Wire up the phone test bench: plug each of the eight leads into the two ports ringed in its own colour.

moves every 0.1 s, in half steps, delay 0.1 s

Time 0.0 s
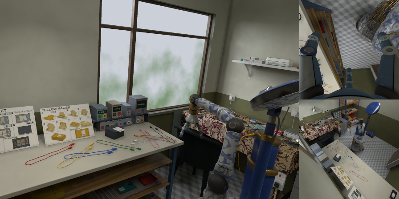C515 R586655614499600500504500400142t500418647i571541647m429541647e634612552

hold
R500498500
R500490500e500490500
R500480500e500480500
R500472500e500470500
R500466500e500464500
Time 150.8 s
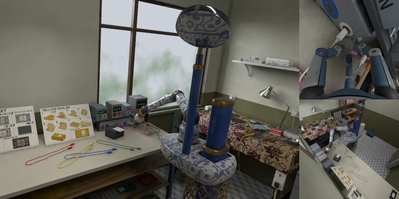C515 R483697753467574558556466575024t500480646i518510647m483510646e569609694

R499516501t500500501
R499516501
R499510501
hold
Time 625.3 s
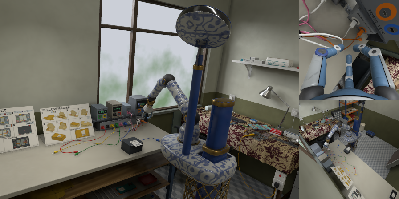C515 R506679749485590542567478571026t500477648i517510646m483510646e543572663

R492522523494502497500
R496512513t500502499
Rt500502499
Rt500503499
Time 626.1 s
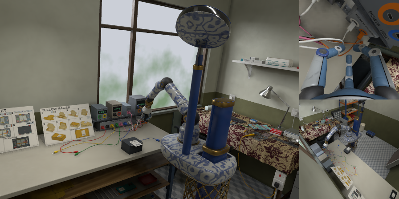C515 R505683754487591539568479571024t500480647i517510646m483510646e540580668

R521494518
R521492521t500501499
R521492521
R520494517
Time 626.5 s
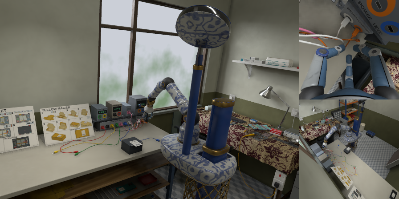C515 R510681758487591539568479570024t500480646i517510646m483510646e543580670

hold
R503498503t500501500
hold
hold
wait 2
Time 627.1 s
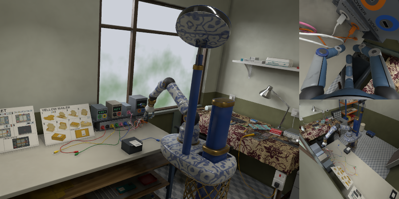C515 R512681759487591539568479570024t500480646i517510646m483510646e545580672

R507502487497500500500
R516504476
R521504467497502500500
R521504462
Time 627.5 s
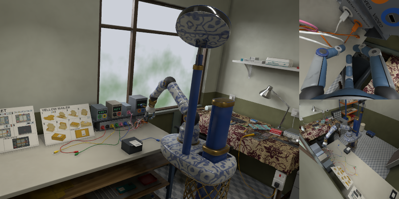C515 R513681757487592538568480571024t500480646i517510646m483510646e546578671

R521506459496502499500
R521506459496502499500
R520510458496502499500
R518510459496502499500
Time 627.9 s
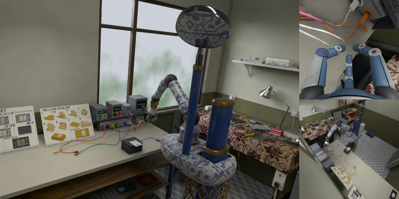C515 R518683747488593536569481570023t500480646i517510646m483510646e547573667

R516512459494504497500t500500501
R513512459494506497500t500499500
R511516458496506499500t500499500
R511516458496506499500
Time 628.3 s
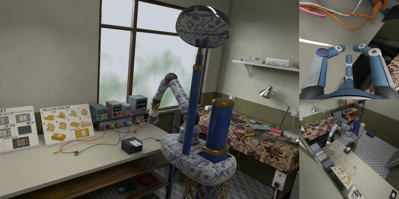C515 R521686738491594533571483568024t500480647i517510646m483510646e547570664

R510516459494506497500
R508518460493508499500
R504518465493508499500
R503518469494508497500
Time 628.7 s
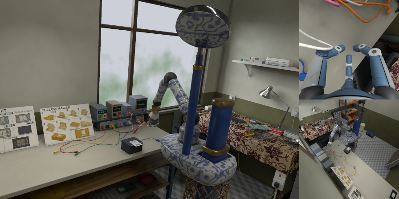C515 R524690729493595530574485565024t500480647i517510646m483510646e546568661

R499520470496508499500
R497520472494510500500
R496520473493510499500
R496520473493510499500
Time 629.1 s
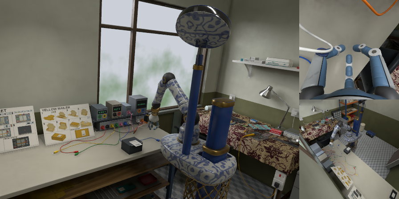C515 R523694724495596527578487561024t500480647i517510646m483510646e543569660

R494520475493510499500
R496520476494510500500
R496518479496510499500
R497514480496508499500
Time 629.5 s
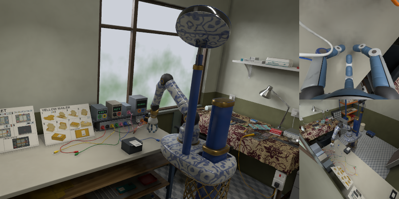C515 R522699717498597522583489555024t500480647i517510646m483510646e539571659

R497508489
hold
R499500499
hold
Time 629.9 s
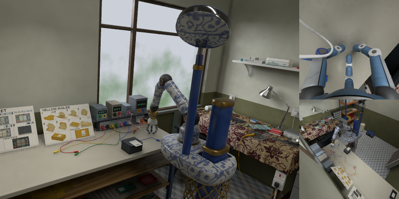C515 R522700715499598521584490553024t500480647i517510646m483510646e537572658

hold
hold
R511496508
R523490517501498501500
R534484528501496501500
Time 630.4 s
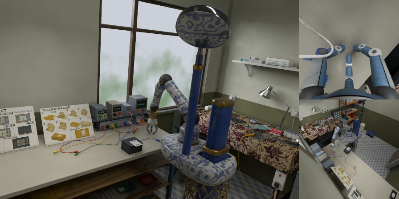C515 R523700716499598521584489553024t500480647i517510646m483510646e538572659

R538480532503494500500
R537478540506494500500
R528476545506492500500
R511472554507490501500
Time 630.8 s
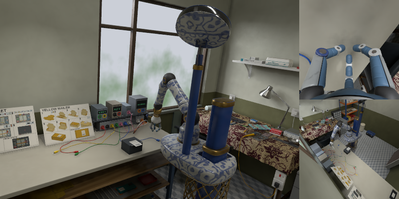C515 R530696723498597523582488556024t500480647i517510646m483510646e544570662

R499470561510490501500
R487468564511490503500
R477470565511488503500
R472472562511488503500
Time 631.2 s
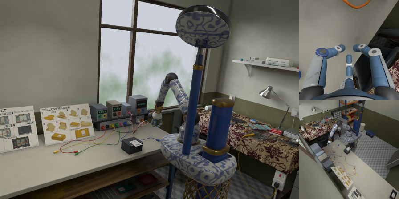C515 R530690735495596529578486561024t500480647i517510646m483510646e548570665

R466476554510490501500
R462482544507492501500
R459490533504492501500
R455496526504494501500
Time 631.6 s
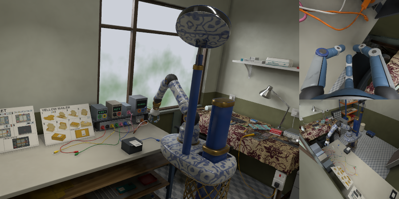C515 R525685746492594534573482566024t500480647i517510646m483510646e548573667

R453496521503494500500
R453498518501494501500
R453500516500494500500
R459500513500496500500
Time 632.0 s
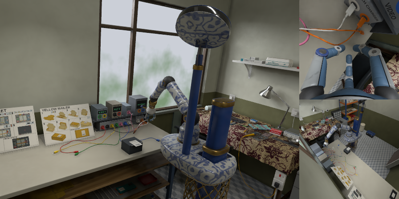C515 R515683752490593535570481569024t500480647i517510646m483510646e544578669

R470500510
R486500506501498501500
R494500503
hold
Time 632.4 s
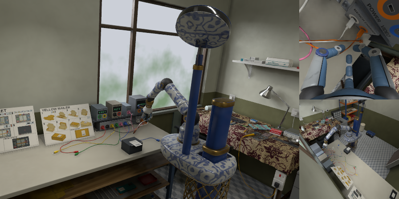C515 R507684755489593535569482570024t500480647i517510646m483510646e541582670

hold
hold
R494508506t500505500i496498500m503498500
R489518511
R483524517m504498500
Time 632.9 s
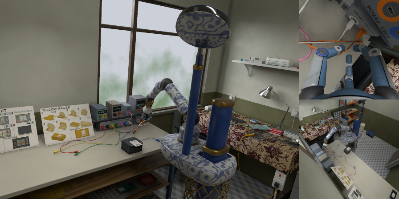C515 R506684755488593535568482571023t500481647i516510646m483510646e541583670

R484526518t500502499i497498499m503499499
R489524514t500506498i493496497m507496497
R492524508t500501500i499499500m501500500
R496522504t500503499i496498498m503498499
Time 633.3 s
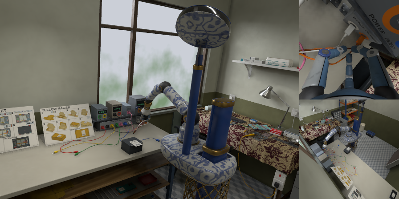C515 R503690759489593535568482571012t500486646i511507645m488507645e538589673

R497520503t500497501i503502502m498501502
R499518501
R500518500
hold
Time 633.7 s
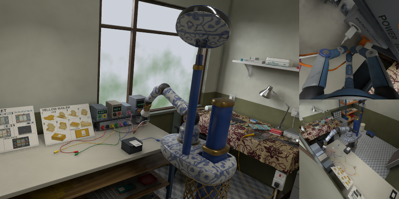C515 R502694759488593535568482571011t500486646i511507646m488507646e538593674

hold
hold
Rt500504500i496497500m504498500
hold
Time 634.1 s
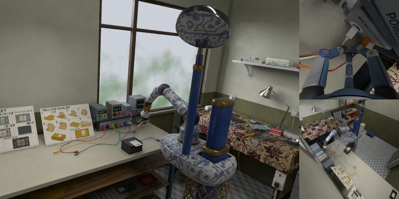C515 R502696759488593535568482571013t500485646i512508647m488507646e537594675

Rt500504500i495497500m504498500
R500500500t500505500i495497500m504497500
Ri494497499m505497500
Rt500505500i493496499m506496499
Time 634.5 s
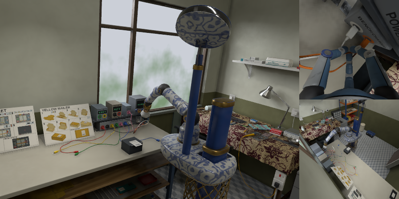C515 R502696759488593535568482571006t500489647i509505648m491506647e537594675

Rt500506499i492496498m507496498
Rt500503499i495497498m505497498
Rt500509496i488493493m512493494
Rt500514493i482489488m518489489
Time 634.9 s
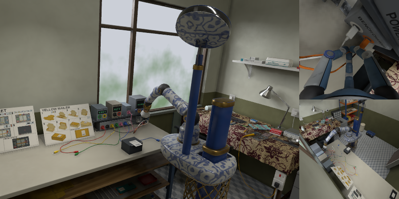C515 R502696759488593535568481571003t500491648i508505649m491505649e537594675

Rt500517491i478488485m522487485
hold
Rm520488486
hold
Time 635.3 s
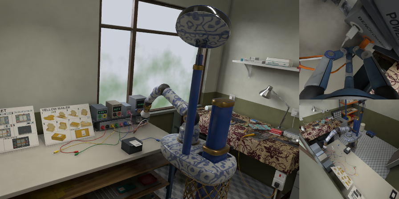C515 R502696759488593535568482571000t500494647i506502648m494504648e537594675

R501494499
R501486499
R503478497e510482499
R507476496
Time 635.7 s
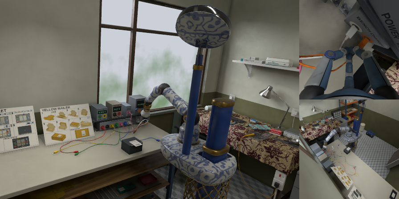C515 R503694759488593535568481571000t500494647i506502648m494504648e538593674

R513476493
R516480487
R518482487
R520486489
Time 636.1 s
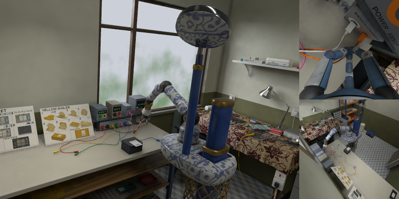C515 R505689757488593536568481571000t500494647i506502648m494504648e540587673

R514492491
R507496496
hold
hold
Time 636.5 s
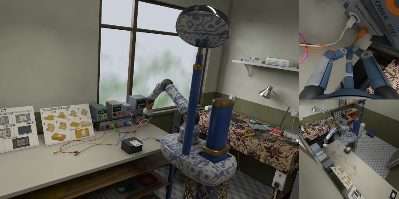C515 R508688756488593536568481571000t500494647i506502648m494504648e542584672

hold
hold
hold
R516498499501502501500t500512493i482491488m518489488
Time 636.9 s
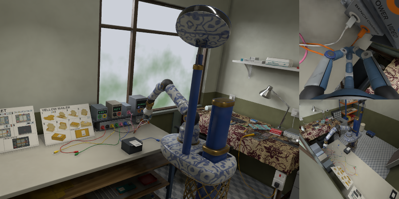C515 R508688756488593535568481571000t500494647i506502648m494504648e542584672

R533498496503504500500t500502496i494497494m507496493
R547498496503506500500t500489499i508506498m493504498
R552498496504506501500t500484500i514510499m487508499
R555498496504508501500t500484501i515511500m486509500
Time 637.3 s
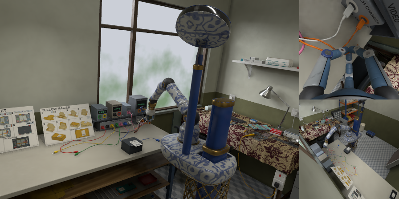C515 R515688755489592538570480568006t500488646i509504646m491505646e544581672

R552498496504508501500t500488500i510506501m488508500
R545500494503506500500t500495500i503502501m495503500
R535498496503504500500t500501500m500500501
R521500499
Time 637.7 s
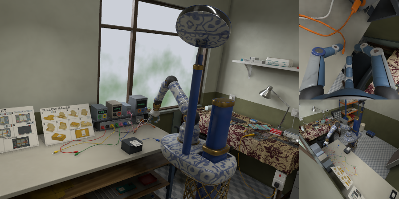C515 R526688754490591541574479564034t500474646i521512647m478513646e549576671

Rt500503500
R500500500m501499500
hold
hold
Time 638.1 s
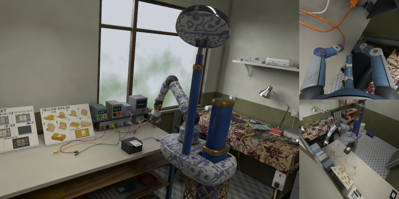C515 R527687754490591541574479564030t500477646i520512647m480512647e550576671

hold
hold
hold
hold
R500500500499506499500t500501500i498499500m502499500
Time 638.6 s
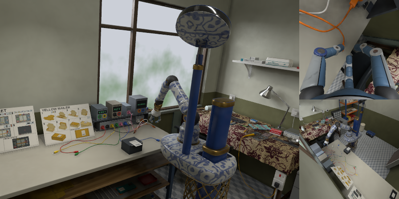C515 R527687754490591541574479564030t500477646i520512647m480512647e550576671

R500500500496512499500t500502500i497498499m504498499
R499498499496520499500t500506498i492495496m509495496
R500498500496528499500t500501500i498499499m503498499
R500498500493534499500i501501501m498501501
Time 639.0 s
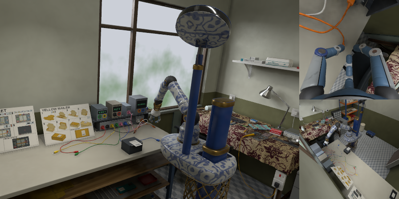C515 R527687754494592540579480558023t500479646i517510646m484509646e546577670

R500498500493534499500
R500498500493534499500
R499498499493536501500
R500498500493536501500
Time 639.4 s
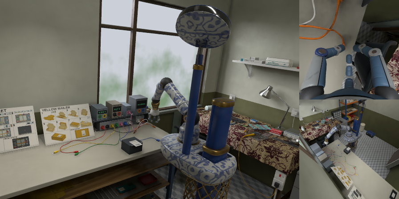C515 R528687754504594535591482537025t500479646i517510646m483510646e539581668

R500498500493536501500
R500500500493536501500
R500498500493534501500
R501498499493534501500
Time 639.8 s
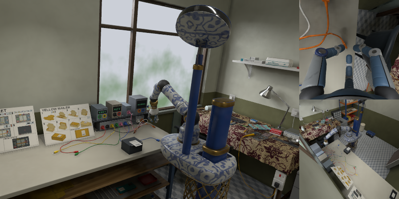C515 R528687753510595529598485515025t500479646i517510646m482510647e534586668

R500498500493536504500
R500500500493536504500
R500500500493534504500
R503502500496534504500
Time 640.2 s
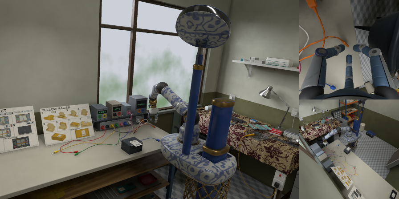C515 R528687753515597519598488487025t500479646i517510646m482510647e533590670

R503502500494536506500
R500502500494536506500
R500502500496534507500
R501502499496534507500
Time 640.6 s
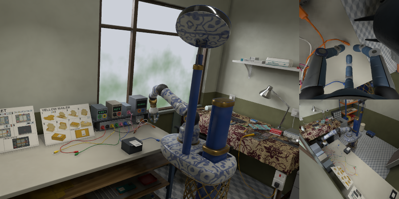C515 R528687753515598511592491462025t500479646i517510646m482510647e534595672

R503502500496536507500
R501504501497536506500
R501506499497534506500
R501504499497534508500
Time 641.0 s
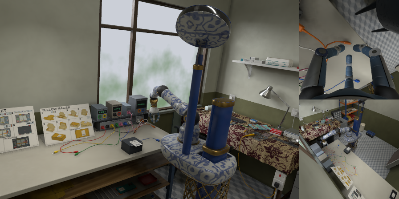C515 R529688753512599505581493442025t500479646i517510646m482510647e535598675

R503502500497536508500
R503502500499536507500
R501504499500534508500
R501504499500534508500
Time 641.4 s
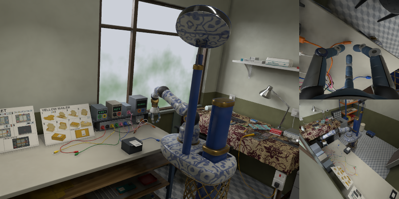C515 R529689752507600500561496421025t500479646i517510646m482510647e537599677

R501504499501534507500
R504504499500532506500
R501502499500530506500
R501502499501522504500
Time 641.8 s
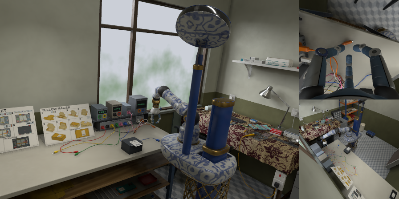C515 R529690752501600500541499409025t500479646i517510646m482510647e538598677

R500500500501514504500
hold
hold
R500500500500500500500
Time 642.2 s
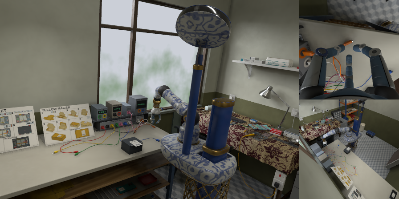C515 R529690752498600500528501404025t500479646i517510646m482510647e538597677

hold
R501500499
hold
hold
R499498501499494499500t500502500i499499500m501499500
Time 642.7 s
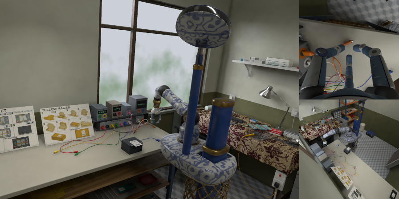C515 R529690752498600500528501404025t500479646i517510646m482510647e538597677

R497498500500488497500t500503499i496497498m505497498
R497496500500480494500t500501500i499499500m501499500
R496494501499472493500t500503499i495497498m505497498
R494494503499468493500t500508497i490495495m510495495
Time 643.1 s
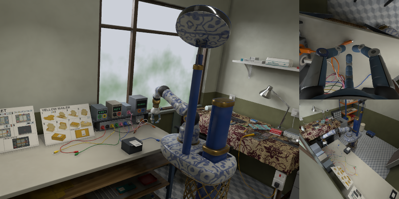C515 R529690752501600500538499408020t500481646i515509646m485509646e537598677

R496494501500466492500t500500501i502501501m499501501
R494492500500466492500
R494492500501464493500t500495502
R494494500501464493500
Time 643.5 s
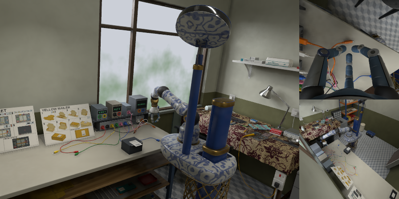C515 R528688752507600500560496420018t500482646i515509646m486508646e537599676

R494494500501466493500
R494492500503466492500
R496492501503464492500m499500500
R494492500504464493500
